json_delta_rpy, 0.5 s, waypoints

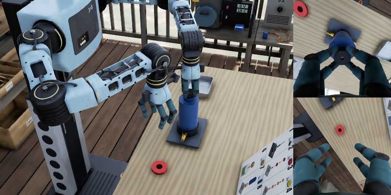R 459 -219 274, 0 0 -100, 88 -47 0, 54, tips 19 -35 131, 19 35 131, -19 35 131, -19 -35 131. L 503 22 205, 0 0 -100, -36 93 0, 16, tips 19 16 130, 19 -16 131, -19 -13 130, -19 13 130. Base. Camera 738 -1009 1017, -29 73 -62, 94 34 -4

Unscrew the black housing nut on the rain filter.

{"right": {"position": {"x": -0.2, "y": -0.1, "z": 0.6}, "thumb": {"thumb_x": 0.0, "thumb_y": -0.7, "thumb_z": 0.1}, "index": {"index_x": 0.0, "index_y": 0.3, "index_z": 0.1}, "middle": {"middle_x": 0.0, "middle_y": 0.3, "middle_z": 0.1}, "ring": {"ring_x": 0.0, "ring_y": -0.3, "ring_z": 0.1}}, "left": {"position": {"x": -1.2, "y": -0.8, "z": 1.3}, "rotation": {"roll": -0.3, "pitch": -0.1, "yaw": 75.6}, "grip": 0.01, "thumb": {"thumb_x": -0.9, "thumb_y": -11.1, "thumb_z": -4.0}, "index": {"index_x": 0.0, "index_y": 17.9, "index_z": -7.3}, "middle": {"middle_x": 0.0, "middle_y": 15.5, "middle_z": -6.9}, "ring": {"ring_x": 0.0, "ring_y": -16.2, "ring_z": -7.3}}, "base": {"forward": -0.2, "left": -0.1, "turn_left": 0.0}}
